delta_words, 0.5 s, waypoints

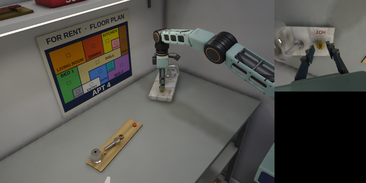R 100 670 1032, 1 100 0, 0 0 -100, 46. Base. Camera 757, -4 57 82, 100 6 0

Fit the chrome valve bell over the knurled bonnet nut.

R left 56 up 62 near 31 tipaway 2 ccw 23 tipleft 2 open 7 B500500500
